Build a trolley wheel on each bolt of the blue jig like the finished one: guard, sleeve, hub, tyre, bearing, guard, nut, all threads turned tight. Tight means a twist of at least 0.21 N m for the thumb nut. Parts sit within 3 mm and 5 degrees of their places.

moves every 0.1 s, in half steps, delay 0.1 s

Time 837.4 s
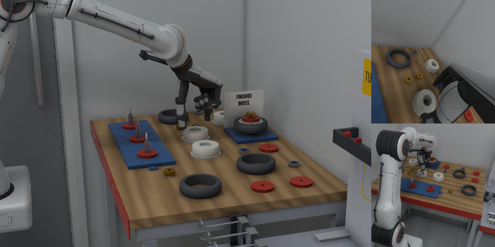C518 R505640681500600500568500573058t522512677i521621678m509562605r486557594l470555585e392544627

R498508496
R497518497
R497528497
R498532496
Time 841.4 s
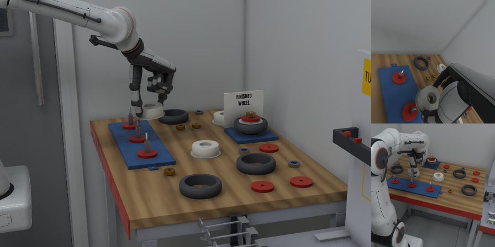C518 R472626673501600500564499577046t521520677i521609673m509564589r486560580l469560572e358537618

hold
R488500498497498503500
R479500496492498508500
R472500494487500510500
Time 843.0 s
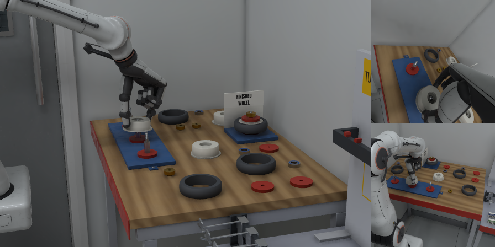C518 R462636671494599491564511576046t521520676i521610673m509564589r485561579l469560572e357537618

R499510498
R500522500504500498500
R500532500502500499500
R499526498
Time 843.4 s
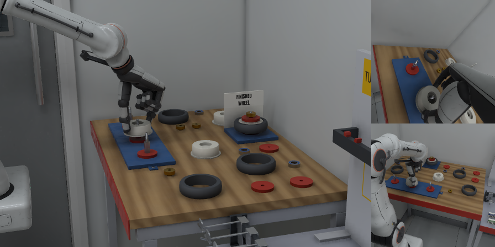C518 R462640671497600496564505577046t521520676i521610673m509564589r485561579l469560572e355537617

R499512498
hold
R500500500
hold
hold
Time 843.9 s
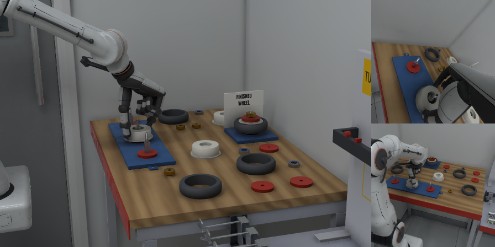C518 R463643671497600496564505577046t521520676i521610673m509564589r485561579l469560572e356537618

R499498498500502500500t502513499i502488499
R499496498t500506500i501495500
R501482497500502500500t499500500i500500501
R510466494502504499500t500499500i500501502
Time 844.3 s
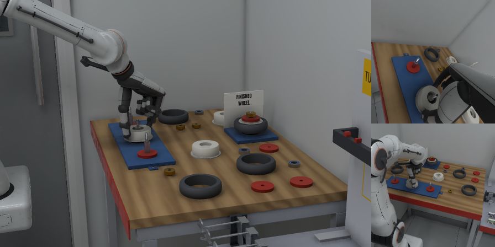C518 R463643671497600496565505576047t521520677i521611673m509564589r485561579l469560572e356537618

R535456481502504499500t500498500i500501504
R562460466501506497500t500498500i500502504
R578476459502508499500t500494500i500507502m500498506r500498505l501498505
R585490454502508499500t500493500i500509501m500497510l500498504
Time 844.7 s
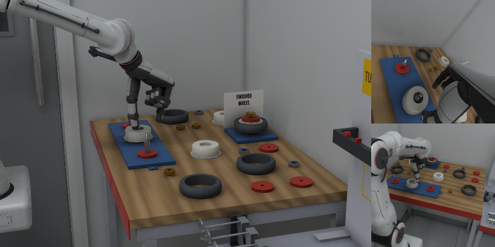C518 R472634666498600497568503573050t521518677i521614678m509564589r485561579l469560572e358537618

R589502452501508497500i500507500m500497511r500497510l501497508
R587508453501508497500m499500509l500499505
R585512454501508497500m499501506r500500505l500500504
R586514456500508496500r500500503l501500502
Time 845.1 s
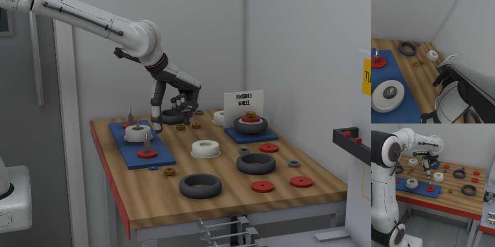C518 R491635656498600499572503569059t521511677i521621678m509561602r486557590l469556580e373538620

R580516458500508496500m500500502r500500503l501500502
R573516461500508496500l501500502
R554512469500506496500r500499502l500500502
R534508482
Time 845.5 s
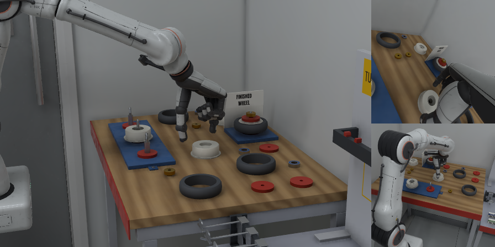C518 R508639647499600500576501565059t521511677i521622678m509562605r486558593l469557583e388542620

R514502492501502497500r500500501l501499501
Rl501499501
hold
hold
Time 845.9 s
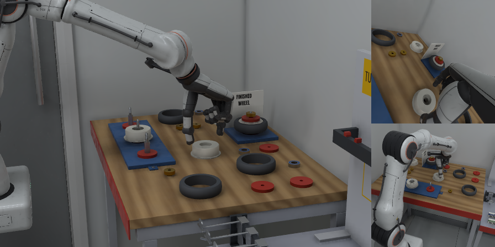C518 R512639646499600500576500564059t521511677i521622678m509562605r486557594l470556584e392543619

hold
hold
R498510501
R498520501
R497530499
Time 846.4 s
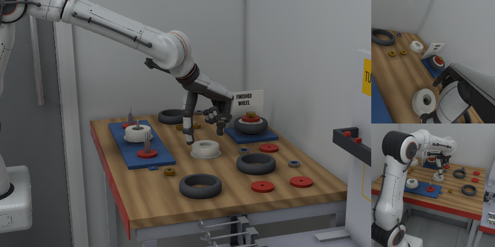C518 R512640646500600500576500564059t521511677i521622678m509562605r486557594l470555584e392543619

R497532499
R497528499
R498516501
R498506501
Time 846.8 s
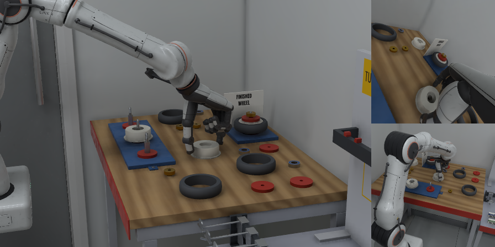C518 R512647646499600500576500564059t521511677i521622678m509562605r486557594l470555584e394544619

hold
R497498499
hold
Rt500503500i500497500
Rt500505500i500495500
Ri500495500
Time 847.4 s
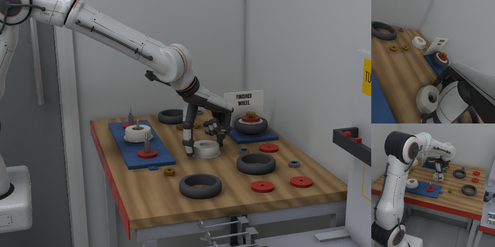C518 R512648646500600500576500564059t521511677i521621678m509562605r486557594l470555584e395544619

Rt500504500i500495500
Rt500504500i500495498
Rt500504500i500495496
Rt500504499i500495494
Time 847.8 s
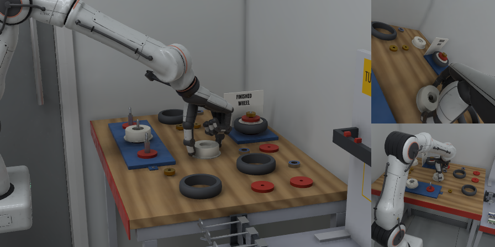C518 R512648646500600500576500564050t521517677i521614678m509562605r486557594l470555584e395544619

Rt500503497i500499500
Rt500505500i500495502m500500499r500500499l500500499
Rt500510500i501489501m500500496r500500496l501500496
R497496499t501514500i502484498m500500495l501501496
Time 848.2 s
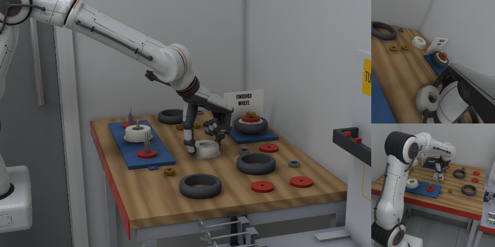C518 R512648646500600500576500564047t521519675i521612675m509562605r486557594l470555584e395544619

R495480498t501515499i502486498m500500495r500500496l501501496
R488456496t501516498i502486495m500500496r500500496l501501496
R466432492m500500496r500500496
R443422487t501516499m500500496r500501496l500501497
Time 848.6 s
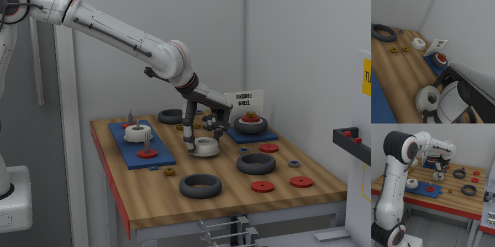C518 R510644646500600500576500564045t521519676i522610675m509562599r486557589l470557579e392543619

R424426484i501487497m500500496r500501496l500501497
R414438480m500500496r500501496l500501497
R408454477m500500496r500501496l500501497
R411468479499502503500m500501496r500501497
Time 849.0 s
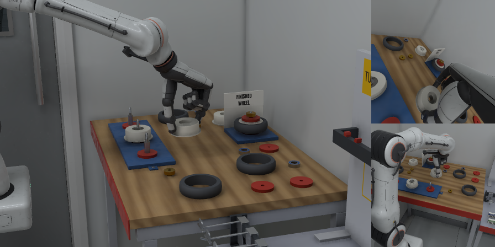C518 R496629643501600500577499564045t522519677i522609673m509562594r486558584l470558575e374538618

R434490486
R458506492i501487498m500502498r499502498l500501499
R481510495
R495504498
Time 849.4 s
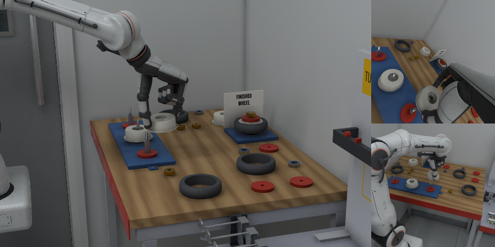C518 R481626639501600500577499563046t522519677i522609673m509563590r486559581l469559573e359537619

hold
hold
hold
hold
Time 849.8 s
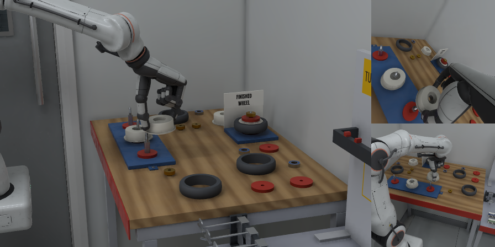C518 R480627639500600500577500564046t522519677i521609673m509564589r485560580l469560572e359537619

R491498499497500503500
R480500500492500508500
R472500501489500511500
R470504500488500514500
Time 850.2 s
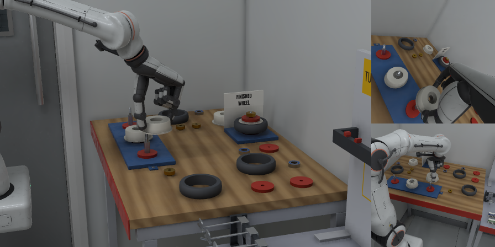C518 R478627639496600496577505563046t522519677i521609673m509564589r485560580l469560572e358537619

R473516498489500511500
R480528500492500508500
R489530500495498504500
R496530500
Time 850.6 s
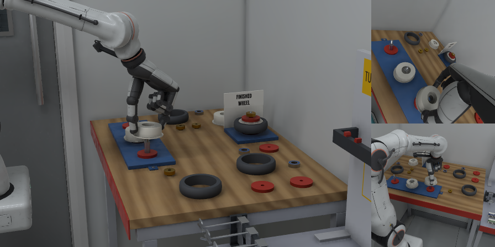C518 R472632639489599489576515563046t522519677i521609673m509564589r485560580l469560572e357537619

R500522500
R499512498
R496504495
R493502494
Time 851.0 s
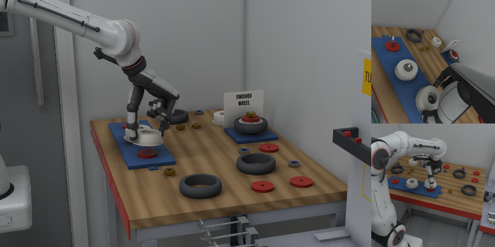C518 R472636638489599489576516563046t522519677i521609673m509564589r485560580l469560572e359537619

R491502495506502493500
R493502494510502487500
R496504495508500488500
R499510498506500493500
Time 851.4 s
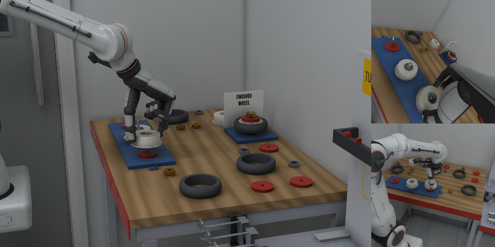C518 R471637638495600493577508563046t522520677i521610673m509564589r485560580l469560572e356537619

R501522502
R498530501
R498526501
R499514498
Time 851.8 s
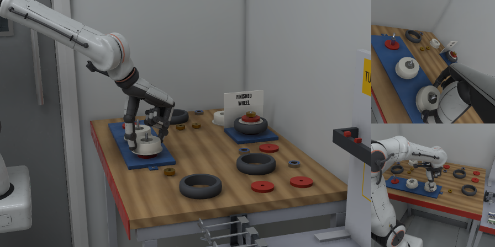C518 R471642638496600495577506563046t522520677i521610673m509564589r485560580l469560572e356537619

hold
hold
hold
Rt500508499i501493499
R500496500500502500500t500499500i500499500
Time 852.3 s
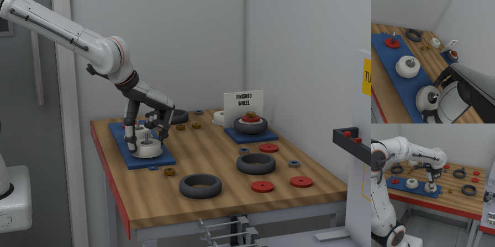C518 R471643638496600495577506563046t522520677i521610673m509564589r485560580l469560572e357537619

R500480500i500501502
R500460506t500499500i500502504
R509450537t500499500i500502504
R520452570502502499500t500496500i500506503m500499504r500499502l500499502
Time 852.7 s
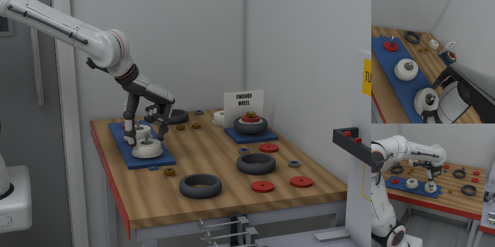C518 R472638639497600495578506562049t521518677i521612676m509564589r485560580l469560572e355537619

R528464592t500493500i500509501m500498509r501496505l501497507
R532474597m500497511r500498508l500498505
R539484599501500497500t500497500m500499510l501498507
R543488599503500497500m500500507r500500504l501499506
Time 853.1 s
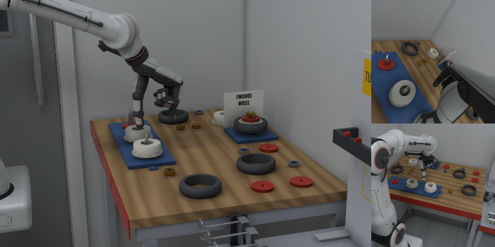C518 R478631659496600495578506562058t521512677i521621678m509561599r486557586l469557578e359537619

R547492597r500500503l501498504
R552494593505500496500m500500502r500500503l501500502
R557496591505502496500m500500501r500500503l501500502
R560498588m500500501r500500503
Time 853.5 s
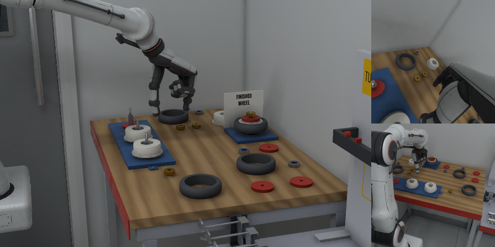C518 R489629680497600496579504562059t521511677i521621678m509561604r486557591l470556583e372538623

R564502586r500500503
R569504582505500496500
R571506577
R576508574505502496500
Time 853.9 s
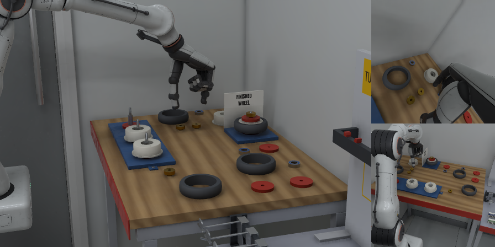C518 R503629699498600497579503561059t521511677i521621678m509562605r486557594l470556585e388543632

R579514571
R580518567
R578524558504500494500
R575530549
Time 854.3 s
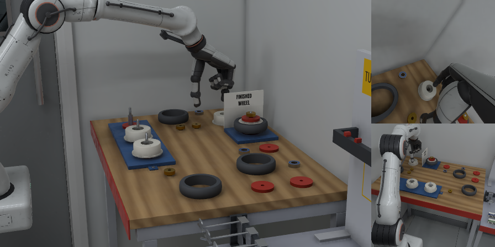C518 R520633715498600498579503561059t521511677i521621678m509562605r486557594l470556585e405554643

R552532532
R528528516
R512514504
R504504498
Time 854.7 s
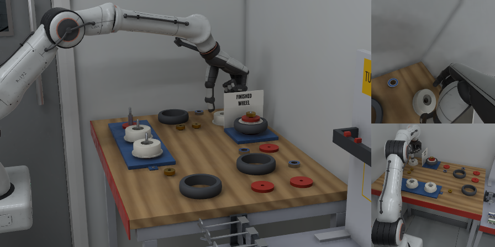C518 R530639722499600499579501561059t521511677i521621678m509562605r486557594l470556585e416565649

hold
hold
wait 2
R500498496
hold
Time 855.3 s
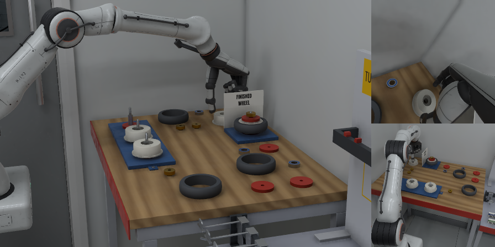C518 R530639722500600500580500561059t521511677i521621678m509562605r486557594l470556585e416565649

hold
hold
R497508497
R494520496500502500500
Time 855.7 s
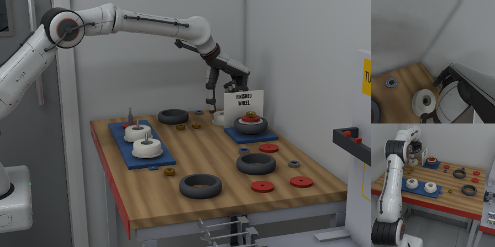C518 R530640721500600500580500561059t521511677i521621678m509562605r486557594l470556585e416565649

R494530496
R497530499
R497524499
R499516498
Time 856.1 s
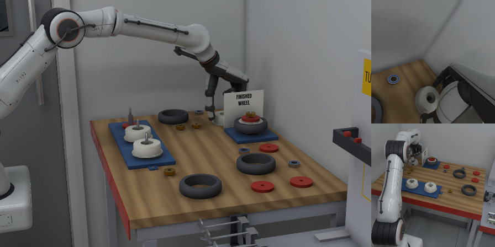C518 R530646721500600500580500560059t521511677i521621678m509562605r486557594l470556585e416565649

hold
hold
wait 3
Rt500505500i500495500
hold
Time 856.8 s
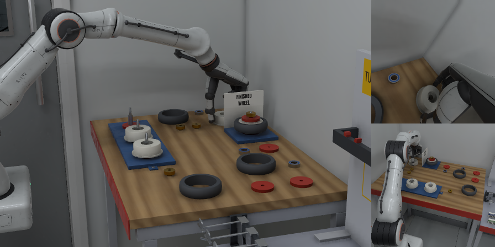C518 R530648721500600500580500560059t521511677i521621678m509562605r486557594l470556585e417565649

Ri500495500
Rt500504500i500495499
Rt500504500i500495498
Ri500494494
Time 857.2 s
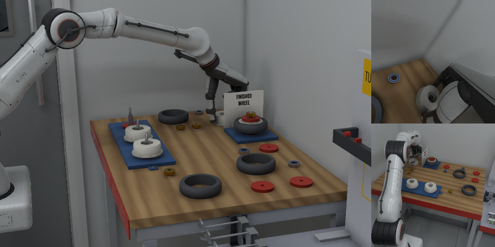C518 R530648721500600500580500560050t521517677i521614677m509562605r486557594l470556585e417565649

Rt500504496i500499500
Rt500504499i500496501r500500499
Rt500509500i501491502m500500496r500501496l500500497
Rt501512501i502484499r500500496l501500496
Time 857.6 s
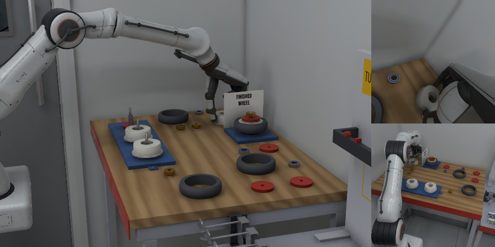C518 R530648721500600500580500560047t522519675i521612676m509562605r486557593l470556585e417565649

R494490496t501514499m500500495r500500496
R487474495t501517498i502486495m500500495r500500496l501501496
R466456492500498500500i501486495r500500496
R439444484500496500500m500500496r500501496l501501497
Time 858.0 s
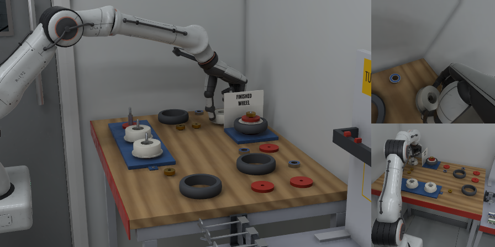C518 R528645721500600500580500560045t522520676i522610675m509562598r486557588l470556580e415564649

R417444478i501486497m500500496r500501496l500501497
R408450476500498500500
R403458475501496502500t500516499m500500496r499501496l500501497
R403462475499496503500m500500496l500501497
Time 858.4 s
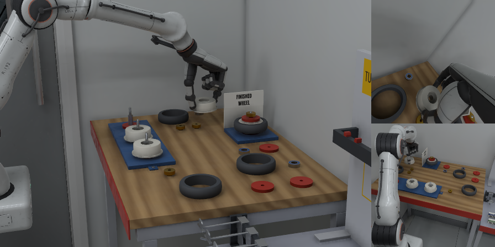C518 R510634716502600501579498562045t522520676i521610674m509562594r486558584l470558576e401551642

R400464474499496503500
R400466474499496503500m500502498r500502498l500501498
R399470475499496503500
R399474475497496503500
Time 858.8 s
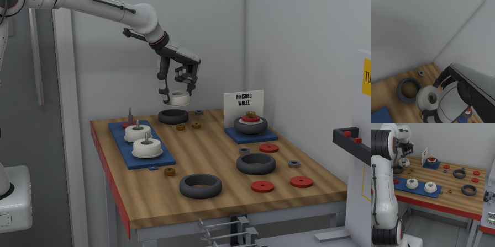C518 R489627711502600501577498564046t521519677i521610674m509563590r486559580l469559573e383541633

R400482474498496505500m500501499r499502499
R403490475500496504500
R422502478499496503500
R449512487
